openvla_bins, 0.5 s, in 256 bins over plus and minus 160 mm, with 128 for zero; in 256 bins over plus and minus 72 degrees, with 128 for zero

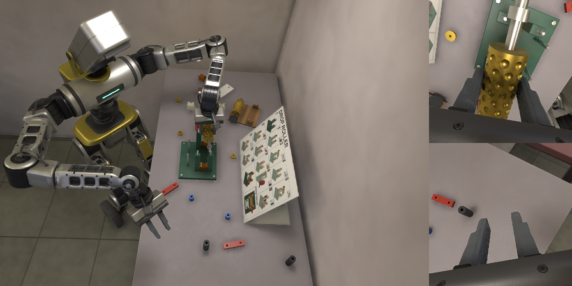R -167 278 942, 37 84 40, -72 53 -44, 29. L -28 -47 1217, -7 59 80, -99 4 -11, 42. Base. Camera 1166, 6 -59 -80

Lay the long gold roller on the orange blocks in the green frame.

128 128 128 128 128 128 67 120 151 146 127 133 135 74 128 128 128
